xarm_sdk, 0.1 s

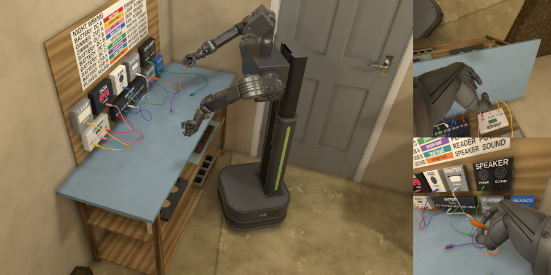R 399 -403 975, 46 62 -64, 84 -53 9, 0, tips 14 30 90, 16 47 91, 6 37 52, -9 35 47, -18 35 43. L 525 246 993, 98 8 -19, 19 1 98, 12, tips 14 -22 91, 14 -57 91, 5 -36 62, -8 -34 56, -18 -33 50. Base. Camera 714 1647 2120, -17 -75 -64, -98 20 3
right.set_servo_cartesian([398.9, -402.6, 975.2, 171.7, -49.9, 64.1])
right.set_gripper_position(1)
right.move_thumb(14.2, 29.5, 89.7)
right.move_index(15.5, 46.9, 91.3)
right.move_middle(5.5, 37.5, 52.3)
right.move_ring(-8.8, 35.4, 47.0)
right.move_little(-18.4, 35.4, 42.6)
left.set_servo_cartesian([525.5, 245.9, 992.9, 100.7, -0.1, 94.4])
left.set_gripper_position(127)
left.move_thumb(14.1, -21.9, 90.5)
left.move_index(14.3, -56.8, 91.2)
left.move_middle(5.4, -36.4, 62.1)
left.move_ring(-8.3, -33.6, 55.5)
left.move_little(-18.1, -32.7, 49.9)
base.move(0.0, 0.0, 0.0)

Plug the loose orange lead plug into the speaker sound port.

right.set_servo_cartesian([428.8, -421.3, 996.6, 191.7, -56.0, 31.5])
right.set_gripper_position(3)
right.move_thumb(18.2, 50.7, 74.6)
right.move_index(20.4, 26.6, 75.3)
right.move_ring(-8.9, 35.6, 46.8)
right.move_little(-18.1, 35.4, 42.5)
left.set_servo_cartesian([525.6, 245.9, 992.9, 100.8, -0.1, 94.4])
left.set_gripper_position(125)
left.move_thumb(14.3, -22.5, 90.4)
left.move_index(13.8, -56.8, 91.2)
left.move_middle(5.4, -36.5, 62.0)
left.move_ring(-8.4, -33.9, 55.2)
left.move_little(-18.0, -32.8, 49.8)
